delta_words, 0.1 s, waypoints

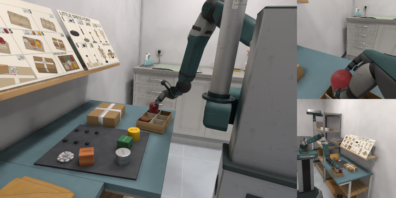R 62 348 1027, -64 77 8, 13 0 99, 34, tips 15 13 124, 15 78 125, 6 45 63. Base. Camera 439, 2 30 95, 100 -6 0

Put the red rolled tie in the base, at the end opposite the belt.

R right 1 down 31 tipaway 0 close 16t501510499i501492499m500499501 B500500500
